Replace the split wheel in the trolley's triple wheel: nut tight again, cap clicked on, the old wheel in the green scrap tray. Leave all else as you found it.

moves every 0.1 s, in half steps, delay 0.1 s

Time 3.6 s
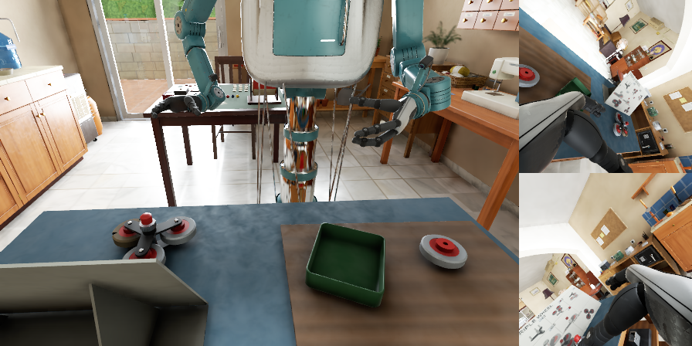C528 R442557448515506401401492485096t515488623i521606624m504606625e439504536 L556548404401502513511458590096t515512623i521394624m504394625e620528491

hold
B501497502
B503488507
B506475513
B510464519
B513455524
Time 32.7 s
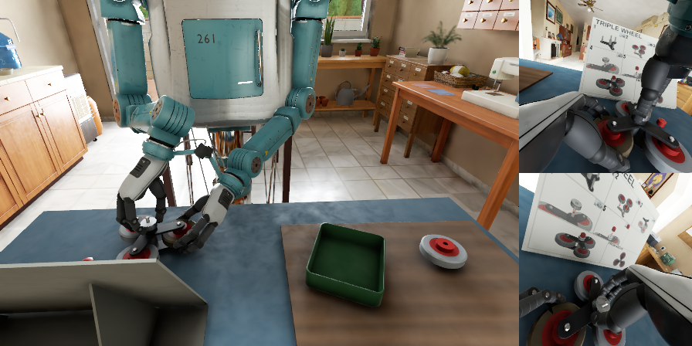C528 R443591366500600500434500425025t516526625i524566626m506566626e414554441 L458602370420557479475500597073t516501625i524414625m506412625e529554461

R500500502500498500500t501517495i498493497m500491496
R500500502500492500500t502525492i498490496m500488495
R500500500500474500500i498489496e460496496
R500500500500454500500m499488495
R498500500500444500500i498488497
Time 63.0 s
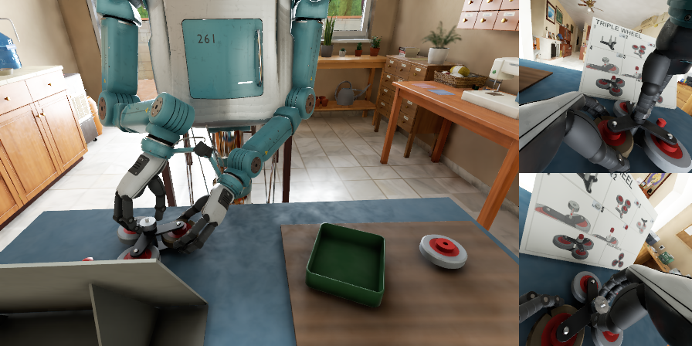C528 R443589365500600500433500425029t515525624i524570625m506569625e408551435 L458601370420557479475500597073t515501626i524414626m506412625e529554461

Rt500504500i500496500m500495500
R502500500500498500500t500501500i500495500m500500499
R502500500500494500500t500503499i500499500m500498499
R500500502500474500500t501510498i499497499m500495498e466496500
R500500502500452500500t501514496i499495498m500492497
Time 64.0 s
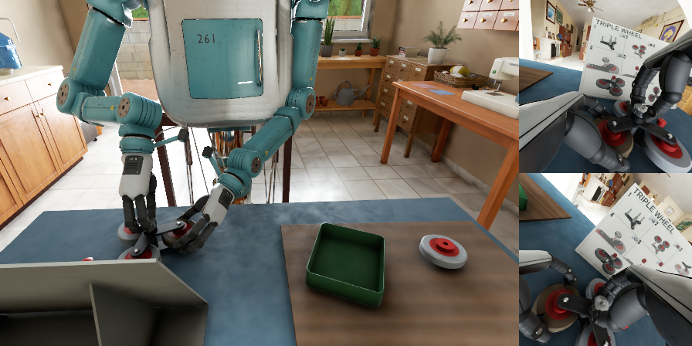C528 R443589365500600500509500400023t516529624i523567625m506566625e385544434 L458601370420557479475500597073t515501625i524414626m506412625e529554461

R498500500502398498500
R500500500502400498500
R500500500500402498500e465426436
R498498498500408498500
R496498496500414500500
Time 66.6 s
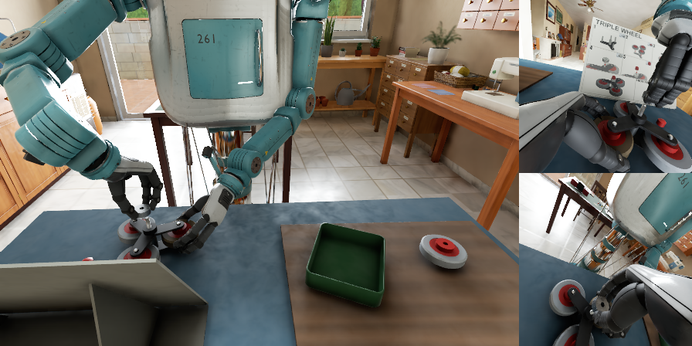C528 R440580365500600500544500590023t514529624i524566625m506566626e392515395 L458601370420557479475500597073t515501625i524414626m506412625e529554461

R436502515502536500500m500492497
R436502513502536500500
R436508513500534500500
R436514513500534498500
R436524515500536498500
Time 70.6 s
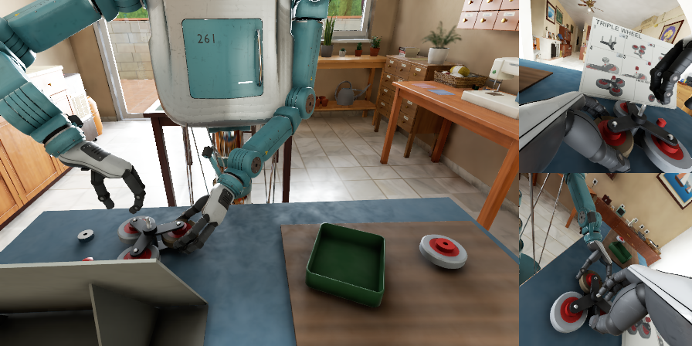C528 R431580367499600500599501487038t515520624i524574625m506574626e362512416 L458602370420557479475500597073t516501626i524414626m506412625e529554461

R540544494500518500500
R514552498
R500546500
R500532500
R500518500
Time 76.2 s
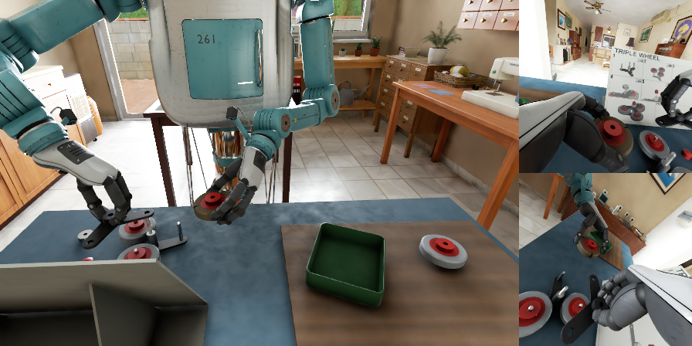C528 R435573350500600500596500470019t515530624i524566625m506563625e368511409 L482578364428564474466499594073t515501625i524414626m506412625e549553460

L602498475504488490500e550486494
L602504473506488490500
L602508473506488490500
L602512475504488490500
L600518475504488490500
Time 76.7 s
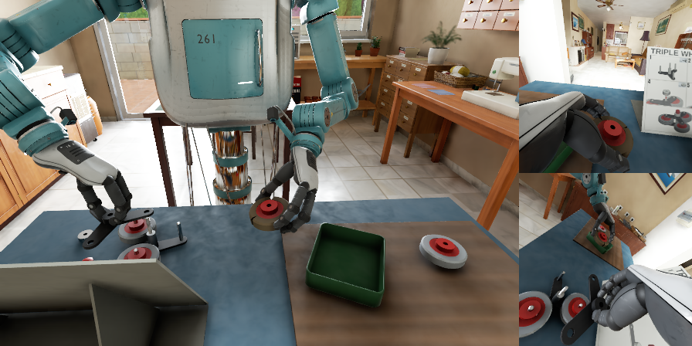C528 R435573350500600500596500470019t515530624i524565625m506563625e368511409 L510578356437572470456498590073t515501625i524414626m506412625e562549459

L600520475504488490500
L596520475504488490500
L588520477504490490500e532480488
L568514483504492492500
L544510490
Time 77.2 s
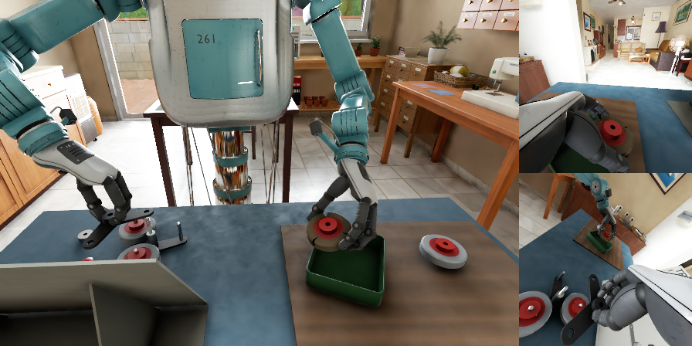C528 R435573350500600500596500470019t515530624i524565625m506563625e368511409 L536584350447578467447500585073t515501625i524414626m506412625e571545456

L522504494500498498500
L506502498500498498500
hold
hold
hold
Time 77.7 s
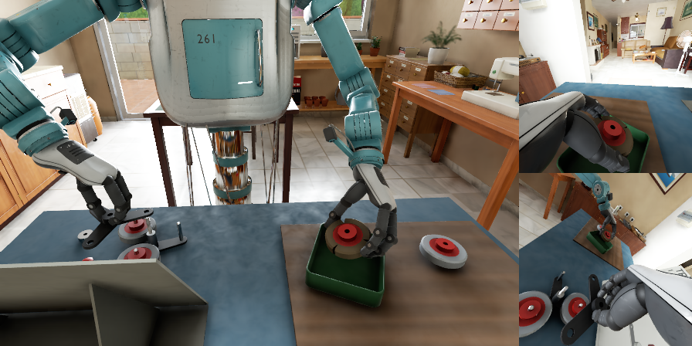C528 R435573350500600500596500470019t515530624i524565625m506563625e368511409 L542585348450580466445500583073t515501625i524414626m506412625e572543455

hold
hold
L498498502
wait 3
L500514502
L502530502
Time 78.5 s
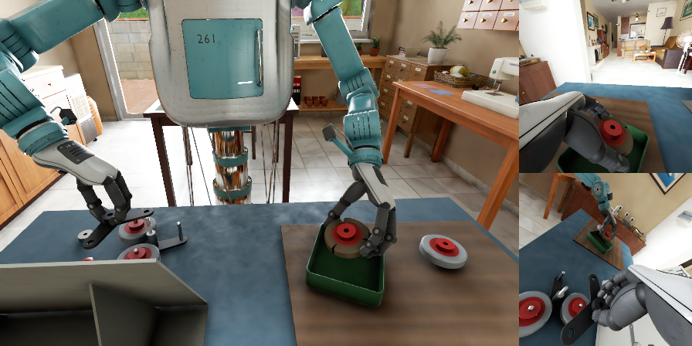C528 R435573350500600500596500470019t515530624i524565625m506563625e368511409 L542585348450580466444500583073t515501625i524414626m506412625e572543455

L500542502
L500544502t502472500
L500540502
L500530500
L500522500
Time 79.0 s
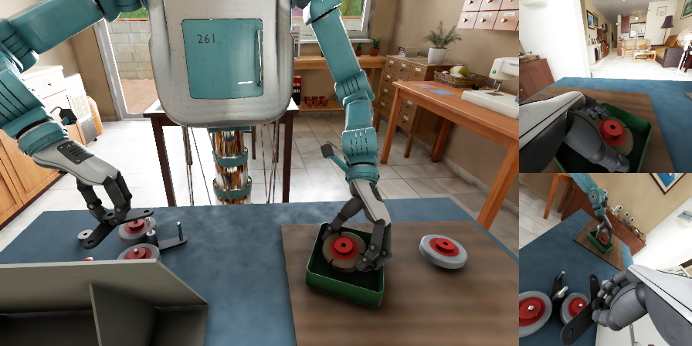C528 R435573350500600500596500470019t515530624i524565625m506563625e368511409 L542594349450580467444500583073t515501626i524414626m506412625e569545455

L500516500
L500508500
hold
hold
L500504500t500479501i500510499m499509499
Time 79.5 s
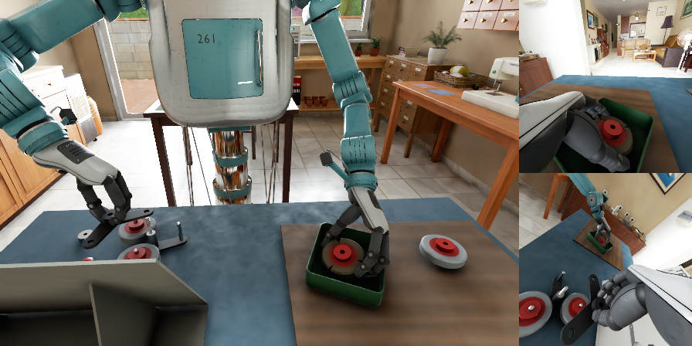C528 R435573350500600500596500470019t515530624i524565625m506563625e368511409 L542599349450580466445500583073t516501626i524414626m506412625e568546455

L500504500500498500500t500493501i500503500m500503500
Lt500501500i500499500m500499500
L500502500500496500500t500501500i500499500m500499500
Lt500501500i500498500m500498500
L500500500500496500500t500501500i500498500m500497500
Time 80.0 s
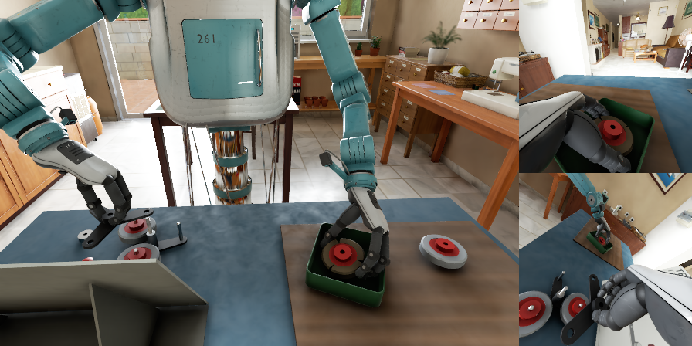C528 R435573350500600500596500470019t515530624i524565625m506563625e368511409 L542599349450579465443500582077t516503625i524412626m507411625e567546455

L502484502t500505499i500493500m500492500
L504464502t499507498i500490500m500486499
L506444504i500490500m500490499
L506434504t500503499m500495500e532486506
Ri498491498m501494498 L514434506t500499500i500497500
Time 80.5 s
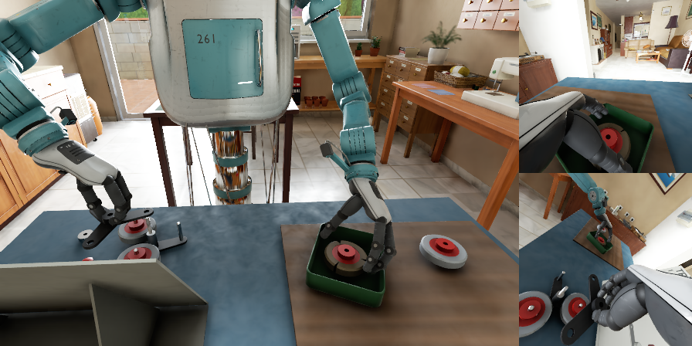C528 R435573350500600500596500470019t515530624i524565625m506563625e368511409 L542594349451580465442500581092t515509624i524403626m507400625e569546457

L526442510498498502500t500498501
L552462520496494506500t500498501m500501500
L578482527492490510500
Rt501513496i498492497m500494498 L594498531490488512500
Rt501510497i499493498m500496498 L598504531490488512500t500499500
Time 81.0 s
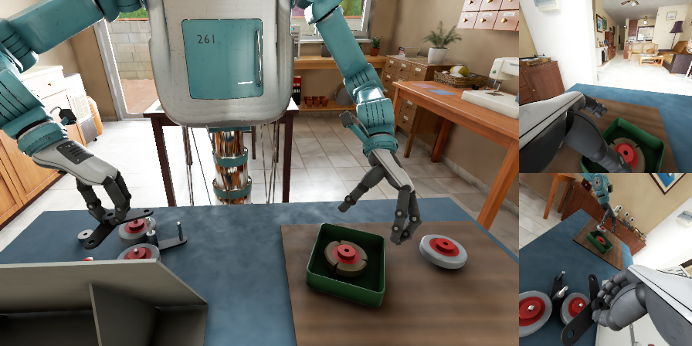C528 R435573350500600500596500470019t515530624i524565625m507563625e368511409 L554579353450576460438501579095t515508624i524399626m507399625e579541463

L600508533490488510500
Ri499494499m499496499 L600508533488486510500
L600508533488486512500
L600508531490488512500
L598510531490488510500
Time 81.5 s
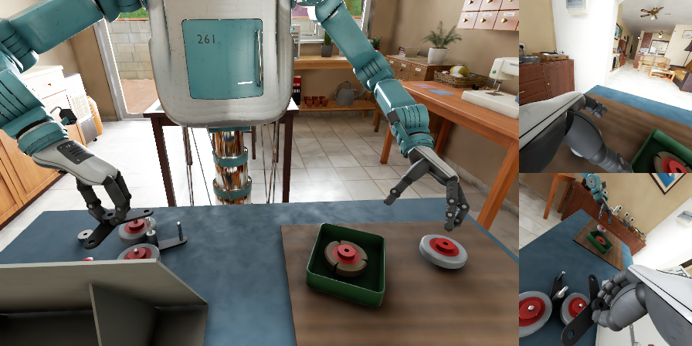C528 R435573350500600500596500470020t515529624i523565625m507564625e368511409 L580581361447566447429501571094t515507624i524399626m507399625e589534475

L592516529490488510500
L568534517492490508500
L542550506494492506500
L516552496
L502540492500498500500
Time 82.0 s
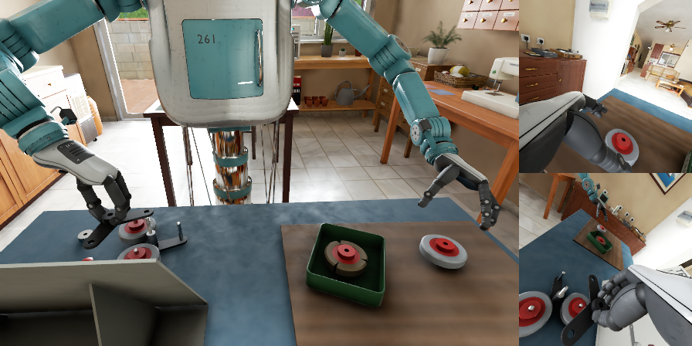C528 R435573350500600500596500470020t515529624i523565626m506563626e368511409 L600587367448557437423500564094t515507624i524399626m507399625e597524473

L496522496
hold
L500500500
hold
L498502496t500503499i500498499m500497500
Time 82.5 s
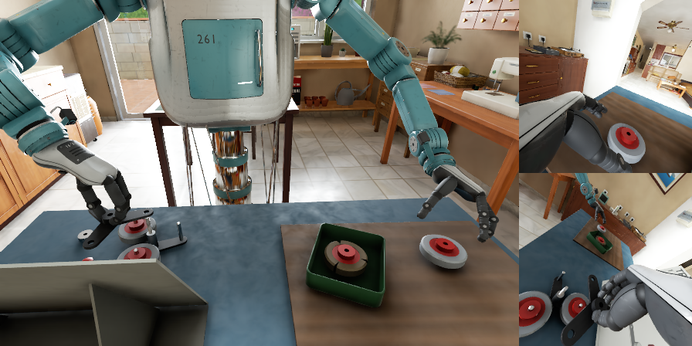C528 R435573350500600500596500470020t515529624i523565626m506563626e368511409 L601593366448557436422500563094t515507624i524399626m507399625e596526469

L490510486t500505499i500496499m500495500
L482520474i500496499
L476528468
L474528466
L476526468
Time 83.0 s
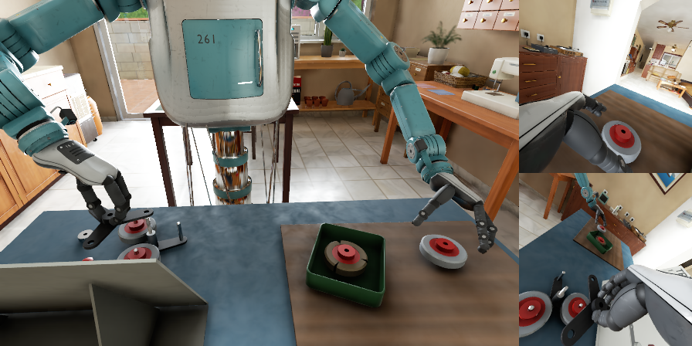C528 R435573350500600500596500470020t515529624i523565626m506563626e368511409 L598596362448557436422500563096t515512623i524394624m507394625e593529464

L480522474
L488514484
hold
hold
hold
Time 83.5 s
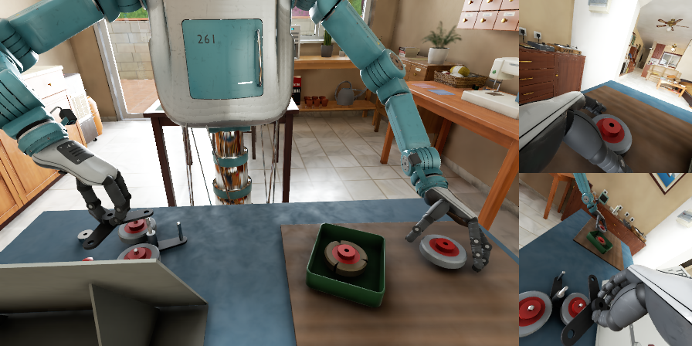C528 R435573350500600500596500470020t515529624i523565626m506563626e368511409 L593601356448557436422500563096t515512623i524394624m507394625e588532458

hold
Lt500493502i500503501m500503500
Lt500491501i500505501m500505500
hold
Rt502510498i499493498m500495498 Lt500495500i500505500m500505500
Lt500495500i500505500m500505500
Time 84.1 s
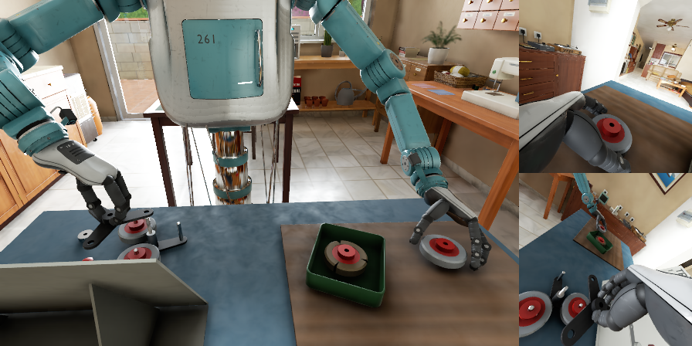C528 R435573350500600500596500470020t515529624i523565626m506563626e368511409 L593601356448557436422500563090t515504624i524400625m507398625e588532458

Lt500494500i500505500m500505500
Li500505500m500505500
Lt500494500i500504500m500505500
Lt500499500i500504500m500505500
Li500505500m500505500
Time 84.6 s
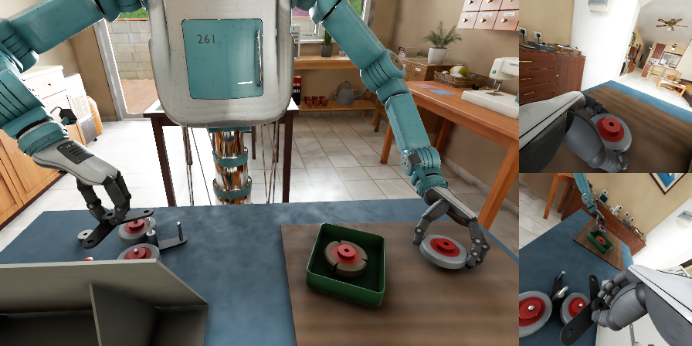C528 R435573350500600500596500470020t516529624i523565625m506563625e368511409 L593601356448557436422500563076t515498624i524407625m507406625e588532458

Lt500494500i500502500m500502500
Lt501481500i499506501m500506500
Lt501469498i499511501m500511499
Lt502468497i499514501m499514499
L500496500i499516500m499516499
L500480500
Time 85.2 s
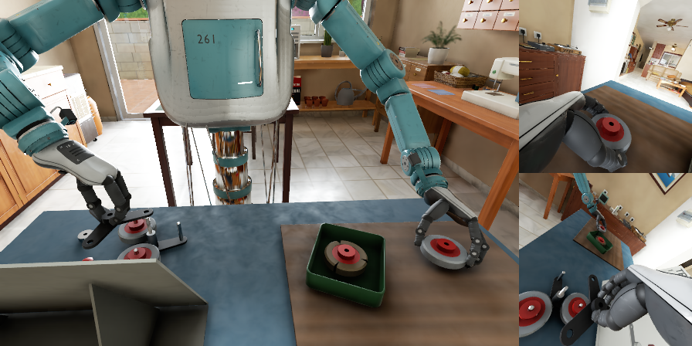C528 R435573350500600500596500470020t516529624i523565625m506563625e368511409 L593601356448557436422500563072t515495625i524408626m507407625e588532458

L500460500t501470496m500516498
L496442500t501469496
L488434502500502500500
L462440504500506500500
L434454507500510500500e484518536
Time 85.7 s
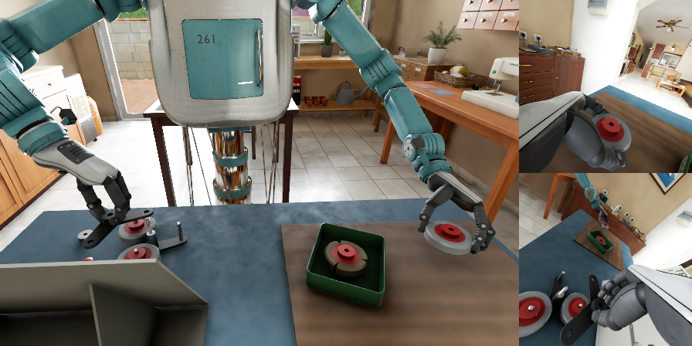C528 R435573350500600500596500470020t516529624i523565625m506563625e368511409 L592592356448557436422500563072t515495625i523409626m506408625e590533466

L410472509498512500500e474526530
L398484509498514500500e466530522
L394490509500514502500
L394490509500514500500
L392492511500516500500
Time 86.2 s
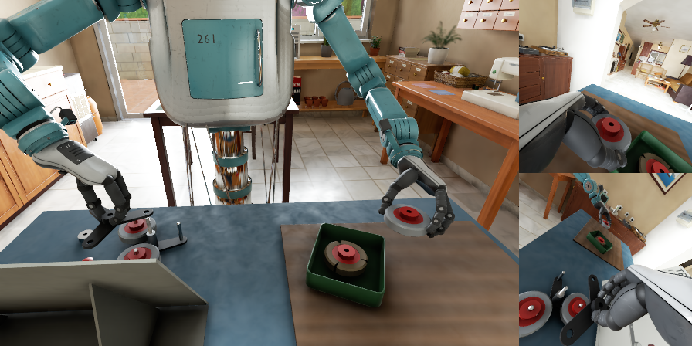C528 R435573350500600500596500470020t516529624i523565625m506563625e368511409 L571583358442557442429500570072t515495625i523409626m506408625e582540474

L392492511500516502500
L392492511500516502500
L392494511500516500500
L392496511498516500500
L394496511498514500500
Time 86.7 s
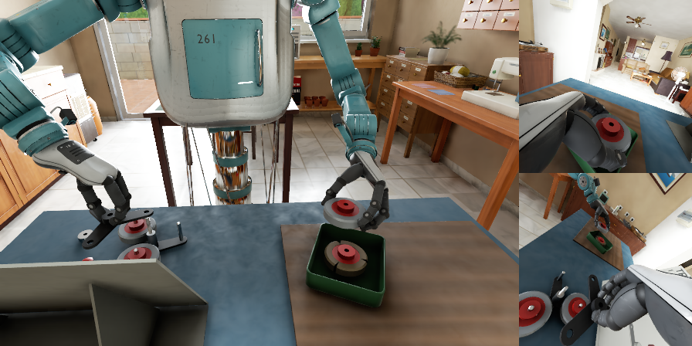C528 R435573350500600500596500470020t516529624i523565625m506563625e368511409 L539581362434557451441500580072t515495625i523409626m506408625e570547476

L392498511500516500500
L392500511500516500500e460516490
L394502513500516500500
L394504513500516502500
L394506513500516502500
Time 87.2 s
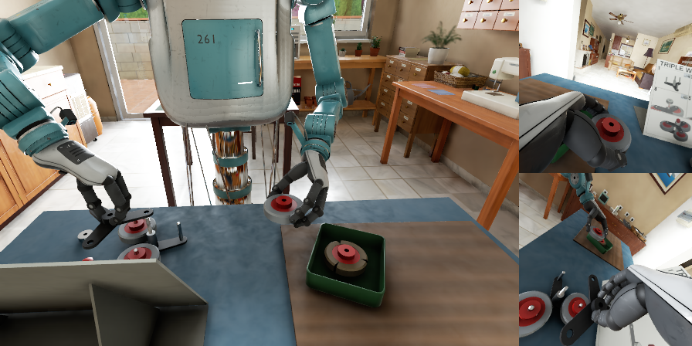C528 R435573350500600500596500470020t516529624i523565625m506563625e368511409 L510581365428557461452500588072t515495625i523409626m506408625e557553474

L394508513500516500500
Rt500511497m500496499 L394506513500516500500
L394508515500516500500
L396508515500516500500
L400508513500514500500
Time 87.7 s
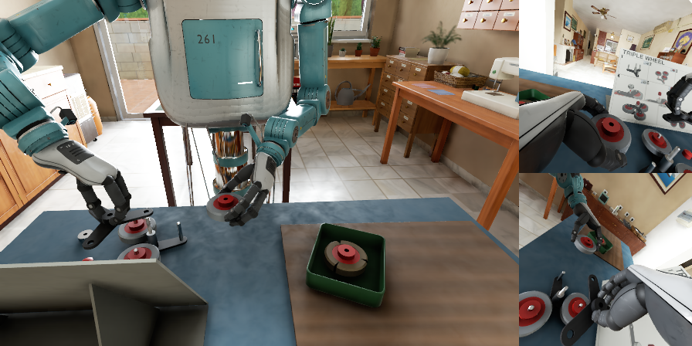C528 R435573350500600500596500470020t515529624i523565625m507563626e368511409 L481583369423557472466500594072t515495625i523409626m506408625e543555471

L414512507500512500500
L430516501500508500500e462496478
L448518496500504500500e474496476
L462516494e484496478
L482510496
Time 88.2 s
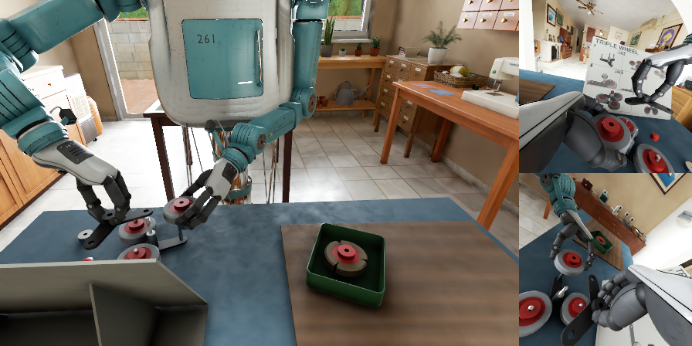C528 R435573350500600500596500470020t515529624i523565625m507563626e368511409 L460586371420557479475500597072t515495625i523409626m506408625e531555466

L494502498
hold
hold
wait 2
L502500500
L504500500
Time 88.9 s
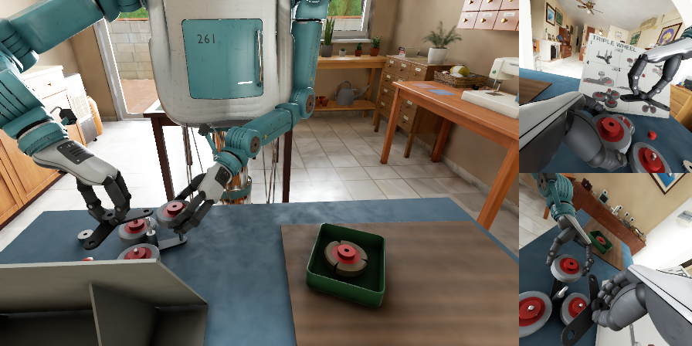C528 R435573350500600500596500470020t515529624i523565625m507563626e368511409 L457588370420557479475500597072t515495625i523409626m506408625e530555464

Rt502511497
hold
hold
L498506504502500500500
L496512506e504500498
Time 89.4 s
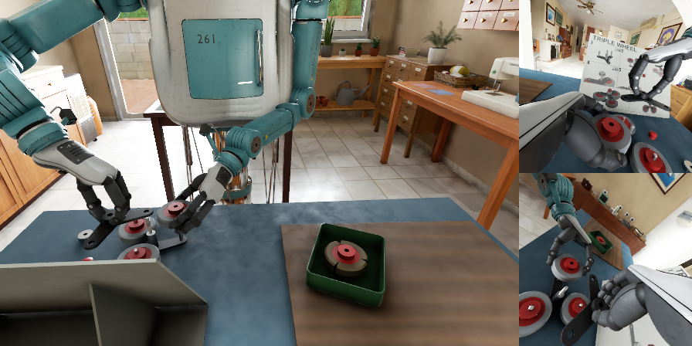C528 R435573350500600500596500470020t515529624i523565625m507563626e368511409 L458588370420557479475500597072t515495625i523409626m506408625e530555464

L496514506502500500500e508500494
L500512502e508500494
Le504500496
L500504500
hold
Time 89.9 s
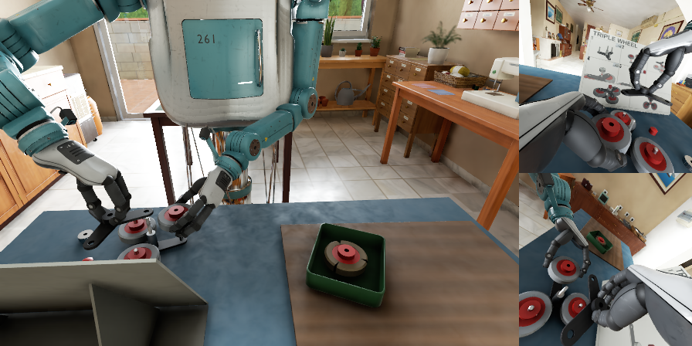C528 R435573350500600500596500470020t515529624i523565625m507563626e368511409 L457591371420557480475499597072t515495625i524409626m506408625e531555463

hold
L500498500
hold
L500506500
L500516500
L500524500
L500530500
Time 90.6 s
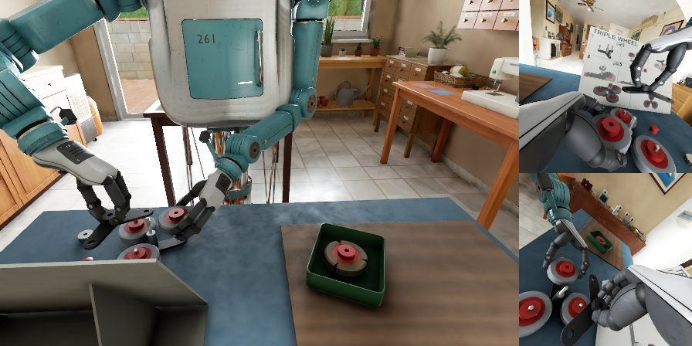C528 R435573350500600500596500470020t515529624i523565625m507563626e368511409 L457593371420557480475499597072t515495625i524409626m506408625e531555463

L500530500e500498490
L500528500e504498488
L502524502e502498492
L500518500e500500494
L500512500
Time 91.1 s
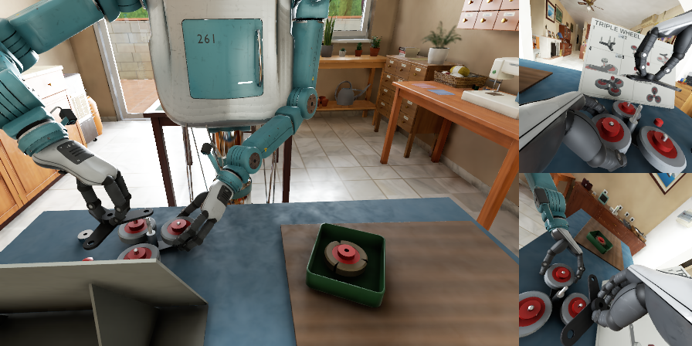C528 R435573350500600500596500470020t515529624i523565625m507563626e368511409 L457600371420557480475499597072t515495625i524409626m506408625e531554461

hold
L500500500
hold
hold
R508502514
R516504532
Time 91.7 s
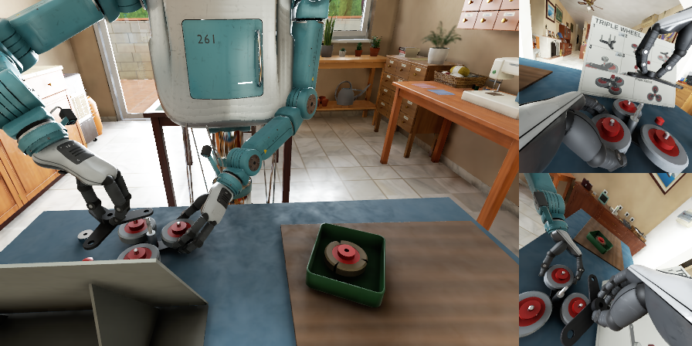C528 R435573350500600500596500470020t515529624i523565625m507563626e368511409 L457602371420557480475499597072t515495625i524409626m506408625e530554460

R526504550500502500500
R531506558
R528516554500502498500m500495498
R522526542t502513497i499492498m500494498
R512530524t502511498i500493498m500495498
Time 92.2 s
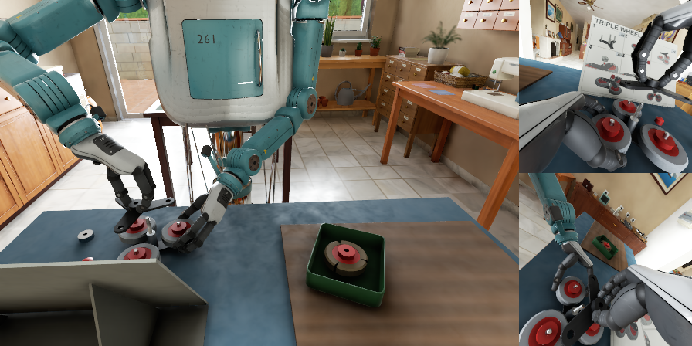C528 R441575361500600500595500469020t515529624i523565625m507563626e365512413 L457602371420557480475499597072t515495625i524409626m506408625e530554460

R506530510t502510498
R502520502i499494498
hold
hold
hold
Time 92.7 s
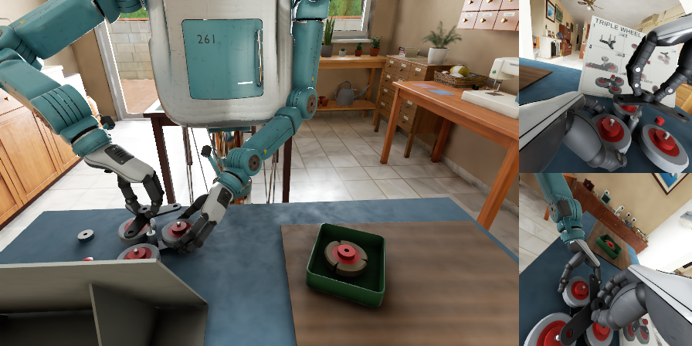C528 R443581365501600500595499469020t516529625i524565625m507563625e366515414 L457602371420557480475499597072t515495625i524409626m506408625e530554460

R500506500500500502500
R500512500502500504500
R500512500
R500510500
hold
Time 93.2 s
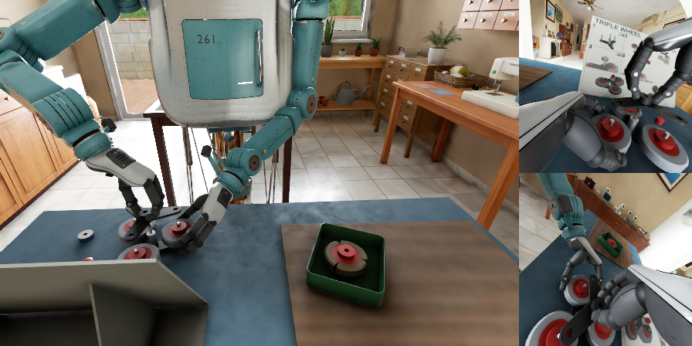C528 R443583365499600501595501469020t516529625i524565625m507563625e367516413 L457602371420557480475499597072t515495625i524409626m506408625e530554460

R500502500
hold
hold
R502512500
R502524500498498502500
R500528500
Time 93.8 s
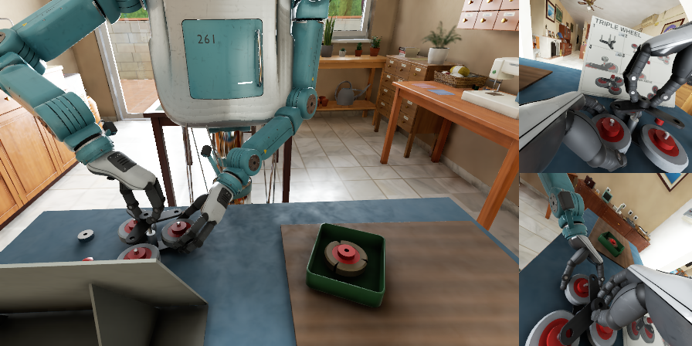C528 R443585365499600501595501469020t516529625i524565625m507563625e367517413 L457602371420557480475499597072t515495625i524409626m506408625e530554460

R500526500
R500522502
R500518500t500511497 Lt503469496m499515499
R500514498
R500512500
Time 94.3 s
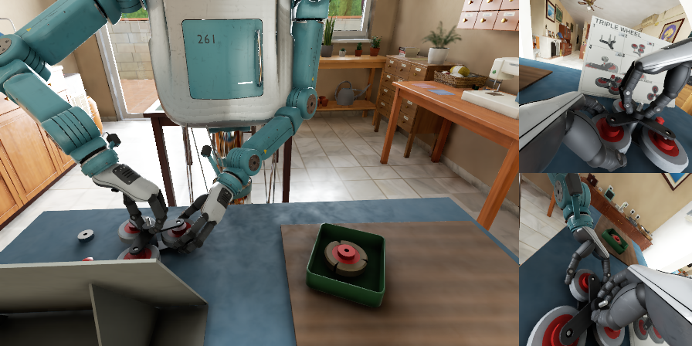C528 R443591365498600500595502470020t516529625i523565625m507563625e369519414 L457602371420557480475499597072t515495625i523409626m506408625e530554460

hold
R500502500
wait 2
R500500500t500506499i500497499m500498499
R500500500500498500500t499500500i500499500m500499500
R500500500500496500500t500499500i500501500m500501500
Rt500498500i500502500m500502500
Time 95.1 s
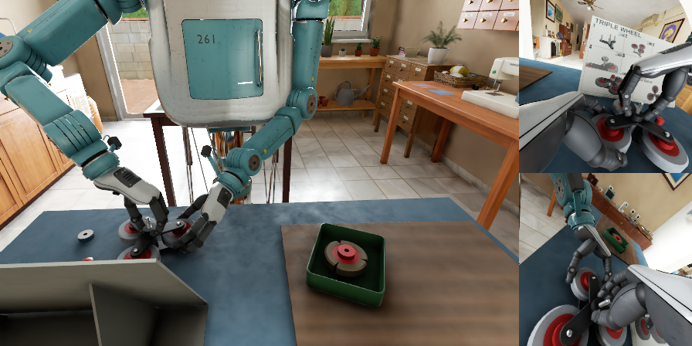C528 R443592365498600500595502470021t515528625i524565625m507563625e370520414 L457602371420557480475499597072t516495625i523409626m506408625e530554460

R500500500500498500500t500498500i500503500m500503500 Lt501470496
R500498500500496500500t500497500i500503500m500503500
R500482500t500492500i500508500m500509500
R498462500t500492500i500509500m500510500e488478494
R488444502500496500500t500494499i500506500
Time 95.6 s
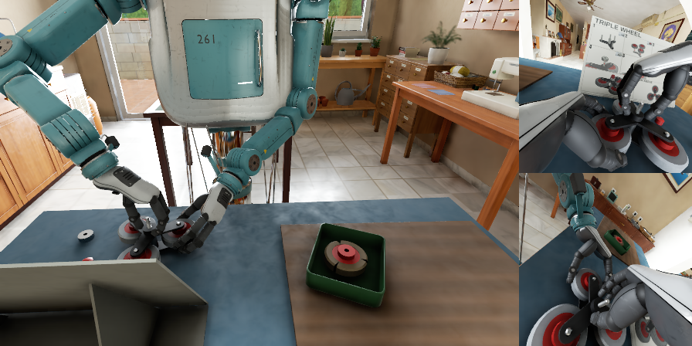C528 R443591365498600500596502473030t515524625i524570625m507568626e370519413 L457602371420557480475499597072t515495624i523409626m506408625e530554460

R472442506502488498500
R446460512502478498500
R426484517500468500500
R416498519500464500500
R414500519502464498500
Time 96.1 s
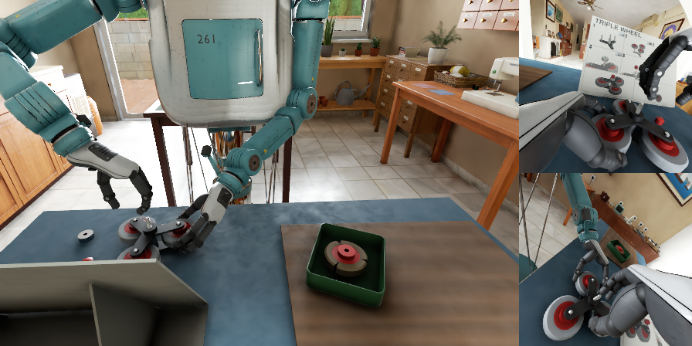C528 R433580367498600500599501488043t515518624i524576625m507576626e362511416 L457602371420557480475499597072t515495624i523409626m506408625e530554460

R412502517502464498500
R414502517500464500500
R416506517500464500500 Lt500470496m501515498
R422512517500466500500
R442534513500476500500
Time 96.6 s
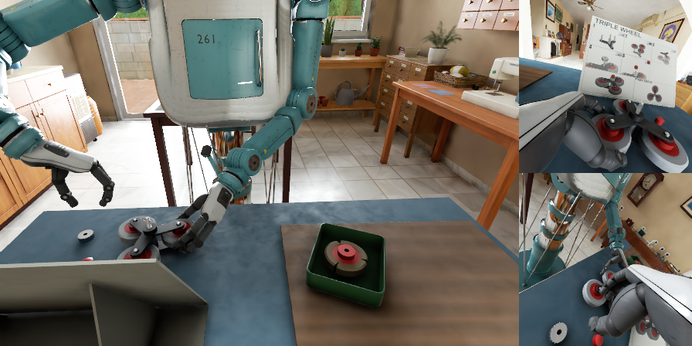C528 R412580372500600500598500518043t515518624i524576625m507576626e356507421 L457602371420557480475499597072t515495624i523409626m506408625e530554460

R466554506500486500500
R486566502500492502500
R496566502e524528486
R500556500500500502500
R500540498 Lt503469497m499515499
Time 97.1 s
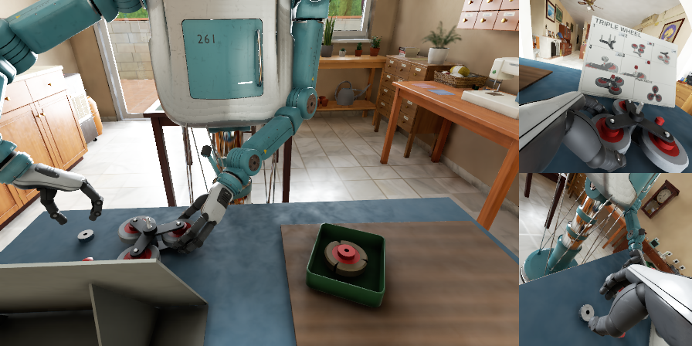C528 R401594374500600500594500534043t515518624i524576625m507576626e360513420 L457602371420557480475499597072t513495624i524409626m507408625e530554460

R500524500
hold
hold
hold
R500510500t500501500i500499500m500499499
